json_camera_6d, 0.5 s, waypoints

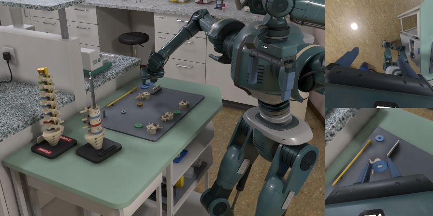R -69 -135 1947, -20 40 90, 95 -16 28, 45. L 265 -53 954, 2 90 44, -46 -38 80, 110. Base. Camera 1639, -2 -90 -44
{"right": {"position": [-0.069, -0.135, 1.947], "rotation": [-0.257, -0.903, 0.344, 0.947, -0.163, 0.278], "gripper": 0.045}, "left": {"position": [0.265, -0.053, 0.954], "rotation": [-0.889, 0.219, -0.403, -0.458, -0.382, 0.803], "gripper": 0.110}, "base": [0.000, 0.000, 0.000]}

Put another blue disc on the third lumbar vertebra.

{"right": {"position": [-0.209, -0.149, 1.810], "rotation": [-0.380, -0.879, 0.289, 0.872, -0.236, 0.430], "gripper": 0.042}, "left": {"position": [0.265, -0.053, 0.954], "rotation": [-0.889, 0.219, -0.403, -0.458, -0.382, 0.803], "gripper": 0.110}, "base": [0.000, 0.000, 0.000]}
